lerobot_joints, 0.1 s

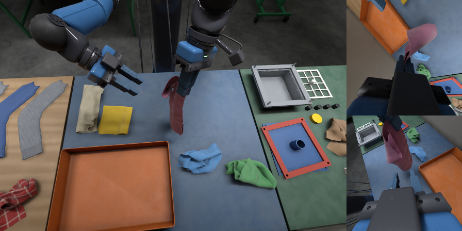R joints 6 2 112 51 -99 -66, 474 -82 297, 19 76 -63, 97 -25 -1, 32. L joints -19 9 123 3 -105 -119, 508 59 339, 42 -20 -89, -56 72 -42, 6. Torso joints 840. Base. Camera 738 10 704, -39 5 -92, 0 100 6
{"right_j1.pos": 5.7, "right_j2.pos": 1.8, "right_j3.pos": 112.1, "right_j4.pos": 51.3, "right_j5.pos": -98.7, "right_j6.pos": -65.6, "right_grip.pos": 34, "left_j1.pos": -18.6, "left_j2.pos": 8.9, "left_j3.pos": 123.2, "left_j4.pos": 3.2, "left_j5.pos": -104.9, "left_j6.pos": -119.4, "left_grip.pos": 7, "t1.pos": 840.1, "forward.pos": 0.0, "left.pos": 0.0, "turn_left.pos": 0.0}

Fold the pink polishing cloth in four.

{"right_j1.pos": 5.8, "right_j2.pos": 3.0, "right_j3.pos": 109.7, "right_j4.pos": 53.5, "right_j5.pos": -99.9, "right_j6.pos": -67.8, "right_grip.pos": 37, "left_j1.pos": -17.6, "left_j2.pos": 9.2, "left_j3.pos": 122.6, "left_j4.pos": 5.8, "left_j5.pos": -104.8, "left_j6.pos": -123.6, "left_grip.pos": 6, "t1.pos": 840.1, "forward.pos": 0.0, "left.pos": 0.0, "turn_left.pos": 0.0}
